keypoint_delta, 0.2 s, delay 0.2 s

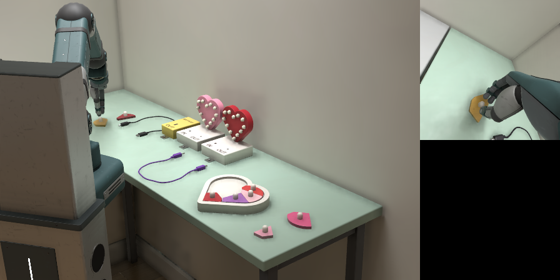R -404 727 2081, 1 100 -8, -6 9 99, 16, tips 15 31 124, 24 63 126, 7 62 126. Base. Camera 775, -1 38 93, 100 3 0

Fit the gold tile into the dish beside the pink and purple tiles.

R499514505501499496500500505t500499501i500500500m500500500 B500500500
